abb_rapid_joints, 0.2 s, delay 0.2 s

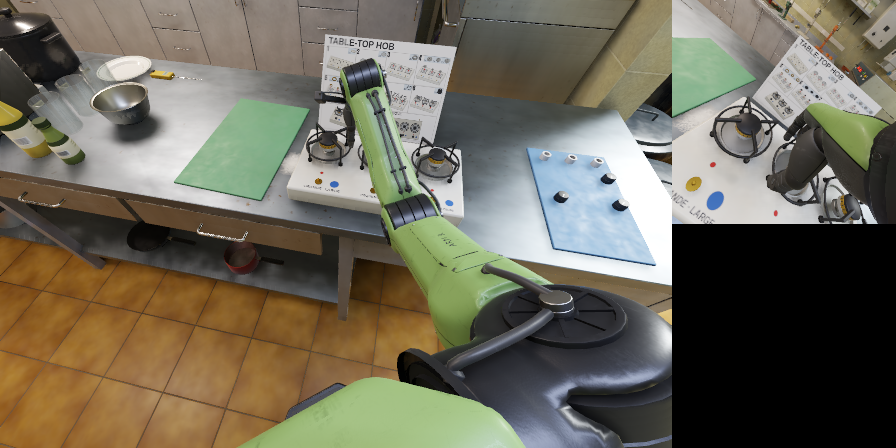R joints 45 18 75 -87 22, 674 -348 190, -1 0 -100, 86 -51 -1, 40, tips 15 9 124, 15 85 125, 6 43 75, -10 40 66. Torso joints 807. Base. Head -26 54. Camera 118 -30 672, 52 -25 -81, -44 -90 0
MoveAbsJ [45.3,18.3,75.2,-87.2,21.5], vmax, fine, tool0;
g_MoveTo 40.2;
Set_thumb [15.1,8.9,124.2];
Set_index [15.3,84.8,125.5];
Set_middle [6.4,43.5,74.6];
Set_ring [-10.0,40.5,65.5];
Set_torso [806.7];
Set_base [0.0,0.0,0.0];
Set_head [-25.8,54.5];

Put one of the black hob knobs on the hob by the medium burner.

MoveAbsJ [45.3,18.4,75.3,-87.3,21.5], vmax, fine, tool0;
g_MoveTo 40.7;
Set_thumb [15.4,8.2,124.7];
Set_index [15.1,85.2,125.6];
Set_middle [6.5,43.5,73.8];
Set_ring [-10.0,40.3,64.8];
Set_base [-19.1,1.6,-10.1];
